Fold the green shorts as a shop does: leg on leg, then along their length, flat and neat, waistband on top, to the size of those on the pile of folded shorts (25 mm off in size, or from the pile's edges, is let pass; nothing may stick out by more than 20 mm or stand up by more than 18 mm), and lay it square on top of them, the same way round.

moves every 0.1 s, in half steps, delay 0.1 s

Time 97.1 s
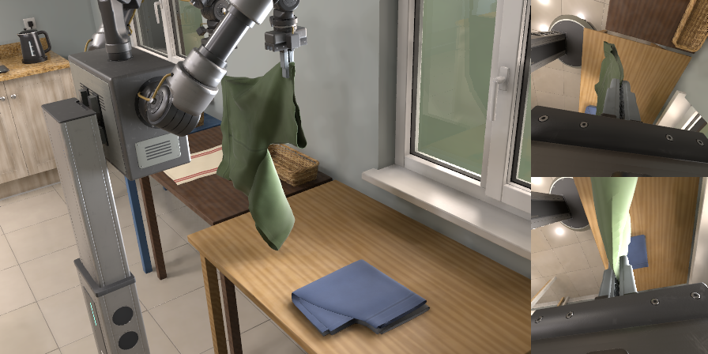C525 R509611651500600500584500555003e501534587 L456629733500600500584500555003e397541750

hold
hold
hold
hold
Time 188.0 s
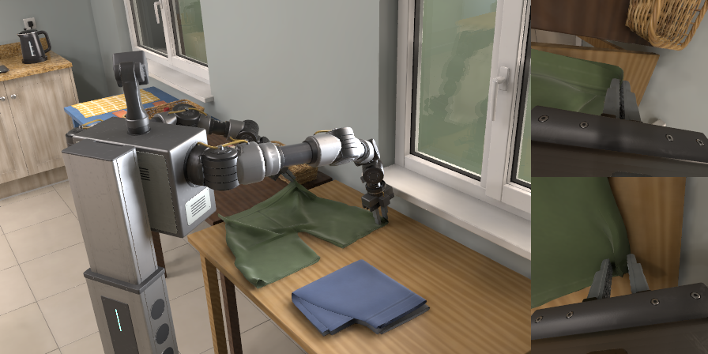C525 R587767707517598511582480553024e545669653 L510747766552578534566438542003e416670739

hold
R497506497500500500476
R493506495
R491506495
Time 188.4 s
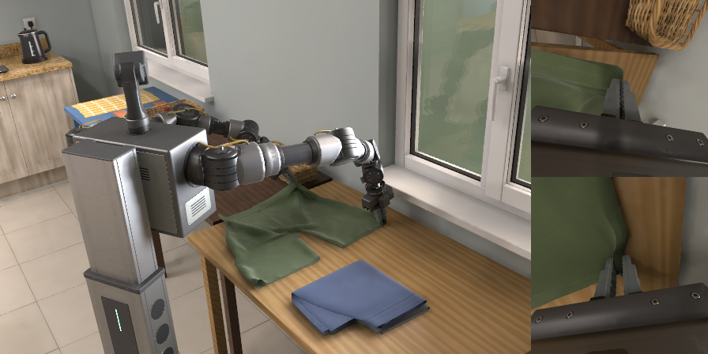C525 R587767706517598511582479553004e546668652 L510747766552578534566438542003e416670739

R492508493
hold
hold
R497508497
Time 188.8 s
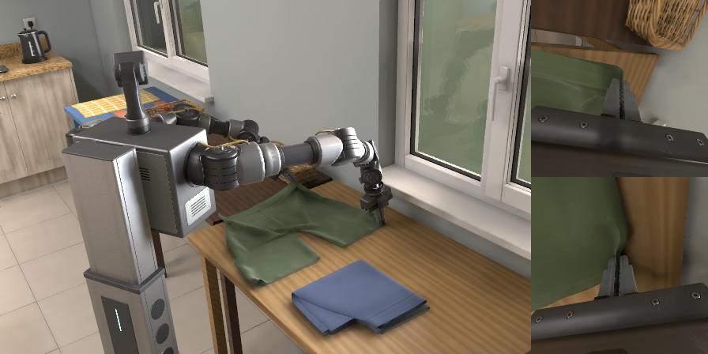C525 R586767706518598512582479553004e546668651 L510747766552578534566438542003e416670739

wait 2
R498500495 L500498500499500502500
R498492495
R498480495 L498494499
R497468497 L496494499
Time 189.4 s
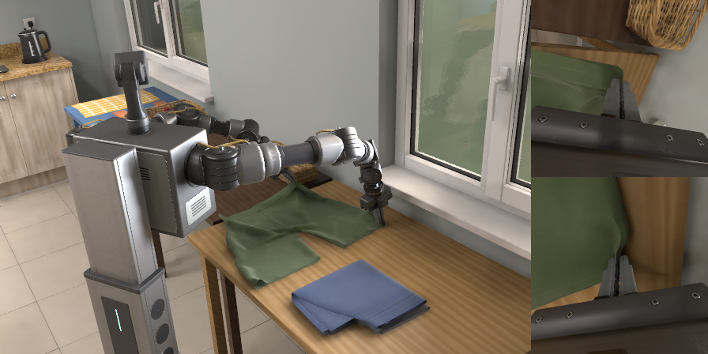C525 R585766705518598511582479553004e547667650 L510747766551579534566438543003e417669739

R495454496 L494490500497500501500
R494446493 L492490497
R493442491 L491486497
R489440490 L489486496499500502500
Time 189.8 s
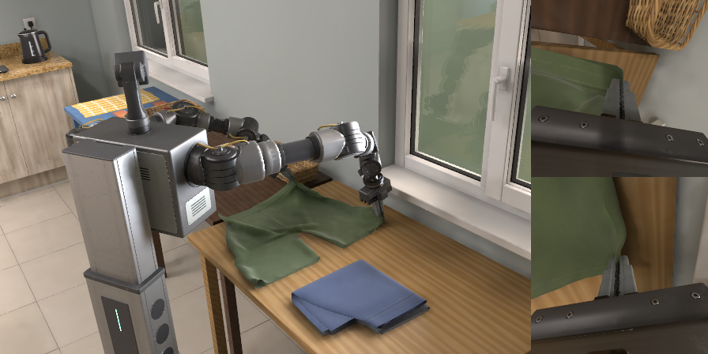C525 R584756704518598511582479553004e549660646 L509745765551579533567439543003e415667740

R487438489 L489484496
R486436486 L487484495499500504500
R482436485 L488482493499500504500
R481436482 L485482494496500505500
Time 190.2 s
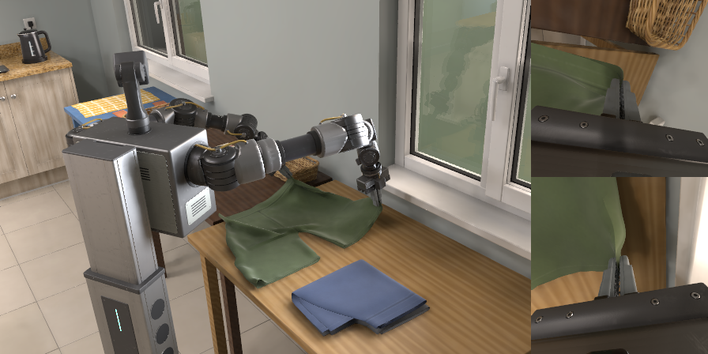C525 R582745702518598511582479553004e550654642 L507742765550580533568441544003e414665742

R477436481 L484480492
R473436480e505478481 L481480493496500505500e493474508
R468438478e505470463 L482480491e492472504
R467440475 L480478491498500506500e493474506
